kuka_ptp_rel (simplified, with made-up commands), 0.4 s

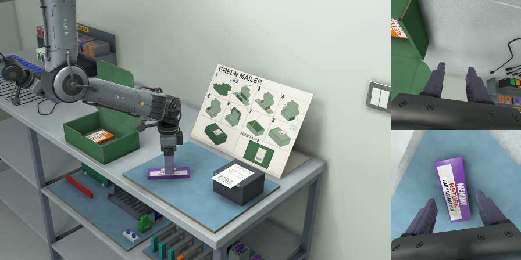R joints -15 3 17 82 -20 -67 53, 289 -357 904, 0 0 -100, 77 64 0, 73. L joints -34 28 -27 104 16 -23 19, 296 216 993, 67 -11 -73, 16 99 -1, 40. Torso joints 767. Base. Camera -709 -1158 1701, 73 51 -47, 57 -82 1

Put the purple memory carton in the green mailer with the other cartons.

R: PTP_REL {A1 2.08, A2 1.35, A3 -2.04, A4 -6.93, A5 2.47, A6 4.69, A7 -0.86}
